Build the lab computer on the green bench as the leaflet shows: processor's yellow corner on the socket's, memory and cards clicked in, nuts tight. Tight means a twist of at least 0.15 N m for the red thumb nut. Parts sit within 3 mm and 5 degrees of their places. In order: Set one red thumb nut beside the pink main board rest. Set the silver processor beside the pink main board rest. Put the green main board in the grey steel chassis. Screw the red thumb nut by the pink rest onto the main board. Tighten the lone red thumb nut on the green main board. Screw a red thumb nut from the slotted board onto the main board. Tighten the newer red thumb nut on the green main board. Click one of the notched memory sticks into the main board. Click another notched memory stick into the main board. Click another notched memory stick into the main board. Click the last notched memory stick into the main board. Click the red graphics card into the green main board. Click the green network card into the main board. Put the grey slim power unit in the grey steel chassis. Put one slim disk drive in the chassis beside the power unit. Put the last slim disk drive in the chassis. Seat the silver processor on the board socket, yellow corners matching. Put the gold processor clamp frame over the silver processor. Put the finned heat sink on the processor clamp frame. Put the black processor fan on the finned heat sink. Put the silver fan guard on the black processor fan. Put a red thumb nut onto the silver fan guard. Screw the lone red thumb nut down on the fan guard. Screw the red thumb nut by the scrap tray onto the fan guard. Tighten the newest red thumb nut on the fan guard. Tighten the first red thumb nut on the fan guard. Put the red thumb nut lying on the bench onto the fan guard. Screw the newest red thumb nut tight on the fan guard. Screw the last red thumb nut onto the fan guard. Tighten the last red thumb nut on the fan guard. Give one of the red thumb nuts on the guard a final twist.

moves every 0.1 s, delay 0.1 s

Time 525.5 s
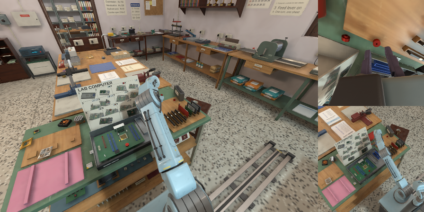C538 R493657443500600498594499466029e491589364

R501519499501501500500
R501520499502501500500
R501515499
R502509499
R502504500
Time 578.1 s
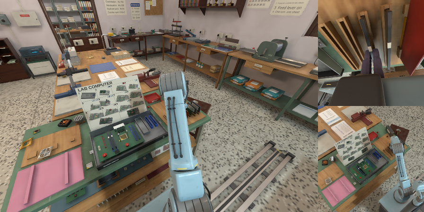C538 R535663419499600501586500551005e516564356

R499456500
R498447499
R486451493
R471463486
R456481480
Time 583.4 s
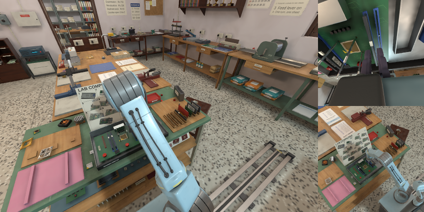C538 R458658383500600500586501551013e477552326

hold
R500487500
R502473501
R511463505
R522463511
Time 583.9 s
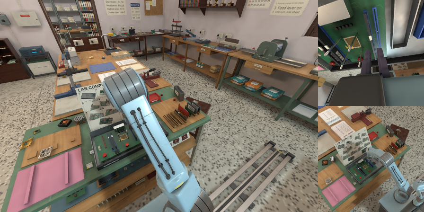C538 R459650383499600500586501551013e479549324

R538475519
R550491524
R554500526
R553500525
R554500526
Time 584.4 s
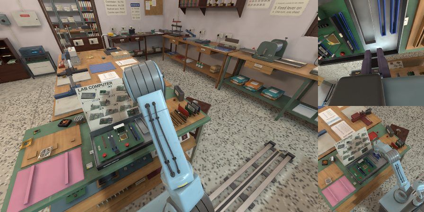C538 R483641395499600500586501551013e492545327

R554501526e519507520
R553500526
R553500526
R555500526
R554501526
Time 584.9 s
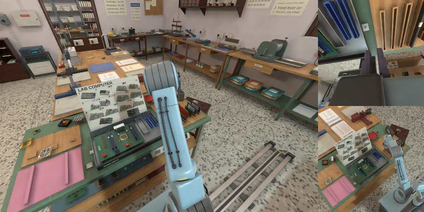C538 R513641409499600500586501551013e504549338

R553501526
R552503525
R541513519
R528524513
R514527507
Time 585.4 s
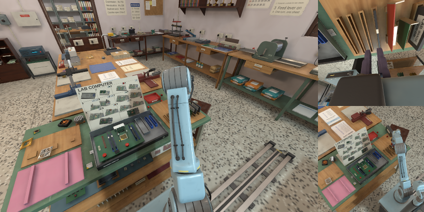C538 R539645421499600500586501551013e519557350

R504521502
R500512500
hold
hold
hold
R500506500
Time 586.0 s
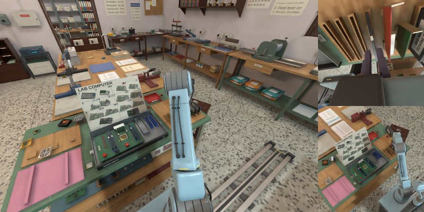C538 R541653423499600500586501551013e521562355

R500514500
R500520500
R500520500
R500516500
R501511500
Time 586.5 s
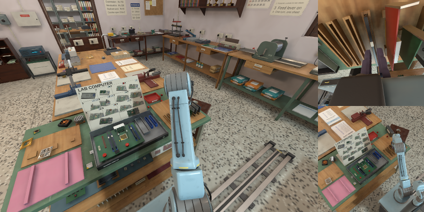C538 R541660423499600500586501551013e521565357

R502505500
hold
R501500501
R500500501
hold
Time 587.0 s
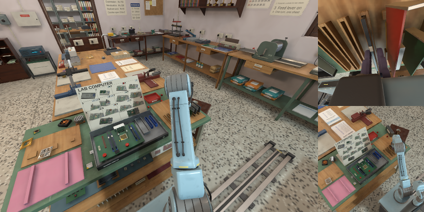C538 R542663423499600500586501551013e522567358

hold
R500500500501500500487
hold
R500500500500500500500
hold
hold
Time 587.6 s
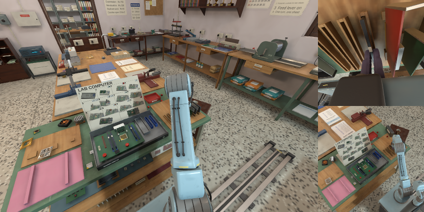C538 R542663423499600501586500551005e522567358

hold
hold
hold
R499487499e496494496
R499471499
R499454500
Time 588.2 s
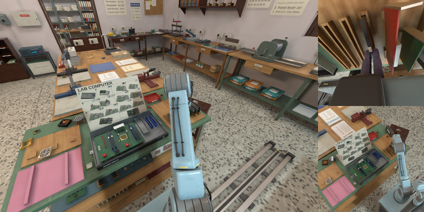C538 R542660423499600501586500551005e521566357

R498446499
R484451493
R468465485
R454482479
R447493475
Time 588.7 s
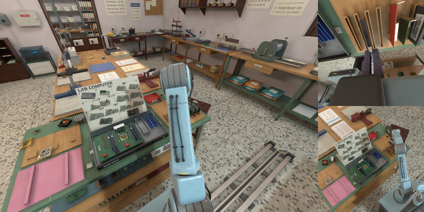C538 R532636418500600501586500551005e517554347

R444499474
R445500474
R443500473e473491478
R443500474e473493478
R443500473
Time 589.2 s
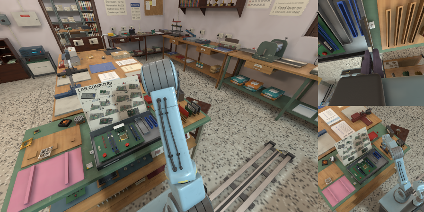C538 R501636404500600500586500551005e503546334

R445500474
R444500474
R446502475
R452513477
R460527481
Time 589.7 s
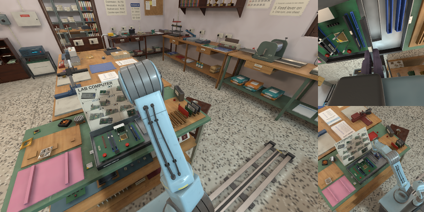C538 R471636390500600500586500551005e490543323

R476539489
R493543496
R500536500
R501524500
R501511500
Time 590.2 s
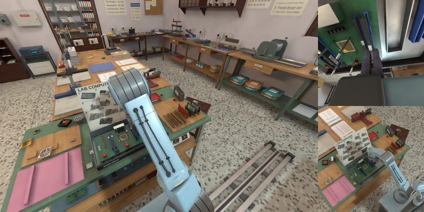C538 R462656386500600500586500551005e481551327

R501504500
hold
hold
R500500500499499500500
R501500499
R501501499499500500500
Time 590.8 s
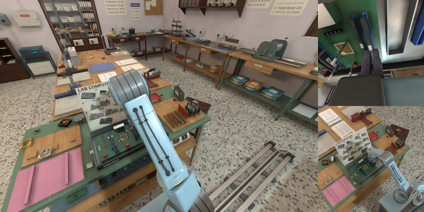C538 R462658386500600499586501551005e481552329

R501503499
R500505500
R500505500
R500505500
R500506499
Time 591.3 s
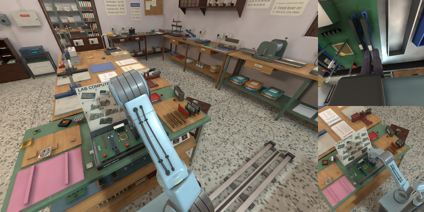C538 R462660386500600499586501551005e480553330

R500508498
R500510498e494505503
R500511498e494506503
R500512498
R500500500500500500500
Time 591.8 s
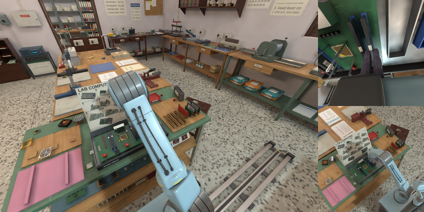C538 R462661386499600499586501551005e479554330

R500500499499500500500
hold
hold
hold
hold
R500500500500500500500
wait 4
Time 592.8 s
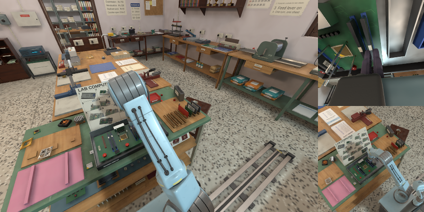C538 R462661386499600499586501551005e479554330

R500500500500500500510
R500500500500500500507
hold
hold
R500496499
R500490498499500500500
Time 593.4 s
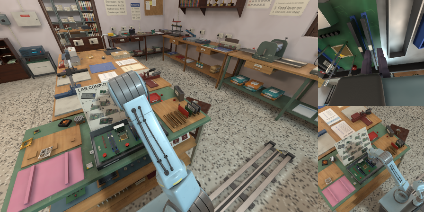C538 R462661386499600499586501551013e479554330

R499489498
hold
R500499500
hold
hold
R500487500500500500504
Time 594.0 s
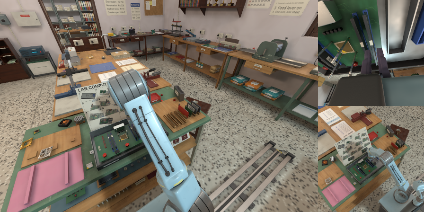C538 R462658385499600498586502551013e480552328

R501474501
R510463505
R520462511
R535475518
R546492523
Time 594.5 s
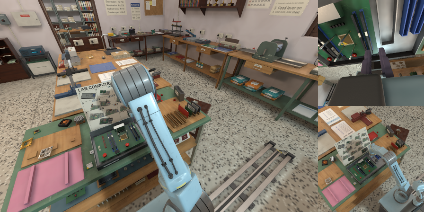C538 R467643388499600499586501551017e486546324

R553500526
R553501525
R553501526
R552500526
R553500526e519509520
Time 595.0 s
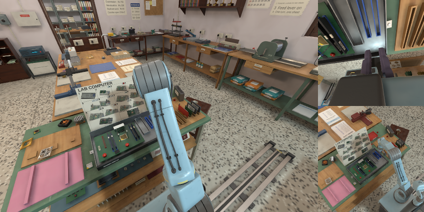C538 R494641401499600498586502551017e499547333

R552500526
R551500526501500499500
R552500526
R551501525
R552501525
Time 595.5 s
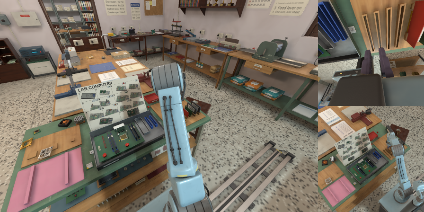C538 R523641415500600499586501551017e511553345

R547501523
R540502520
R528505514
R517508509
R507506504
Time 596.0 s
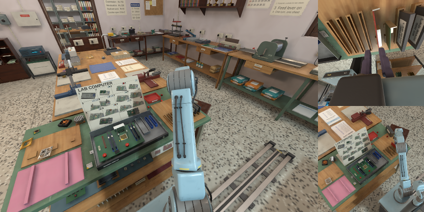C538 R547642426500600499586501551017e524562354

hold
hold
hold
R500506501500500501500
R501512501500500502500
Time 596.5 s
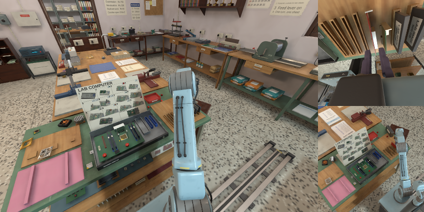C538 R549644428500600499586501551017e526563356

R501518502500500502500
R500520501500500502500
R500520501
R500518500
R500515500
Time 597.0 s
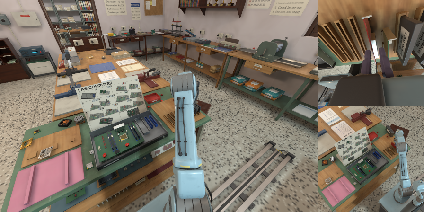C538 R549654428497600499586503551017e528567359

R501511500
R501506500
hold
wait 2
R500500500500500500483
hold
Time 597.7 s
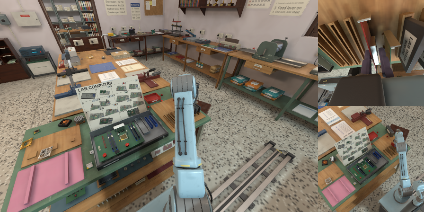C538 R549658428497600499586503551017e528569360

hold
hold
hold
hold
hold
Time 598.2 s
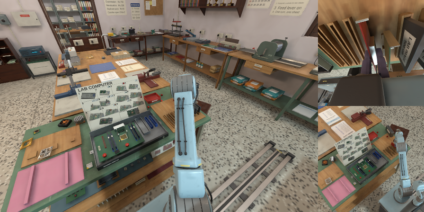C538 R549658428497600500586503551011e528569360

hold
R499486500
R499471500
R499453500
R497445499e495482486
R483450492
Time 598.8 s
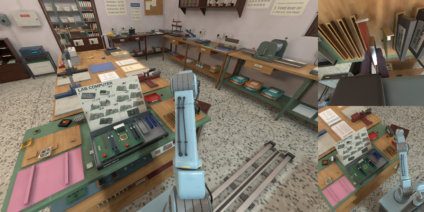C538 R549646428497600499586503551011e528565357

R466465484
R453482477
R447494474
R444499473
R443500473
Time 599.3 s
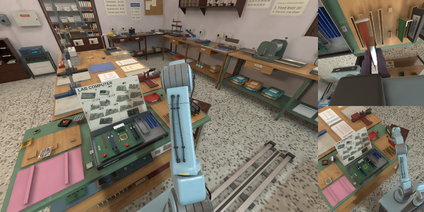C538 R530630419497600499586503551011e517551344

R443500472500500499500
R443500472
R443499473
R443499473
R444500473e476494479
